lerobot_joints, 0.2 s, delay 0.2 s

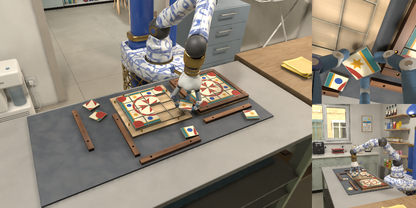R joints -24 43 -56 93 36 69 -119, 519 -118 70, -8 0 -100, 22 98 -2, 50, tips 0 -36 147, 23 14 146, -30 20 147. Torso joints 520. Base. Camera 1179 -601 680, -70 37 -61, 46 89 1
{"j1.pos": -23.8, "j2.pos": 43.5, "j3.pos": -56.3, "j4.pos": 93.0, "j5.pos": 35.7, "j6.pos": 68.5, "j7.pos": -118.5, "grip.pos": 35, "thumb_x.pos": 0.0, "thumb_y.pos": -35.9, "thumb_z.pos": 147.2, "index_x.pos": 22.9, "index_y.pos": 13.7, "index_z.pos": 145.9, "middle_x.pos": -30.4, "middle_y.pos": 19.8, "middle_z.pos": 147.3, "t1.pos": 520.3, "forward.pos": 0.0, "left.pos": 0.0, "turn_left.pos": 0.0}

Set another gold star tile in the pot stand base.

{"j1.pos": -31.5, "j2.pos": 41.5, "j3.pos": -68.9, "j4.pos": 108.1, "j5.pos": 36.4, "j6.pos": 68.1, "j7.pos": -94.7, "grip.pos": 24, "thumb_x.pos": 0.0, "thumb_y.pos": -28.8, "thumb_z.pos": 145.8, "index_x.pos": 19.9, "index_y.pos": 12.1, "index_z.pos": 144.6, "middle_x.pos": -22.9, "middle_y.pos": 12.0, "middle_z.pos": 145.1, "t1.pos": 520.2, "forward.pos": 0.0, "left.pos": 0.1, "turn_left.pos": 0.0}
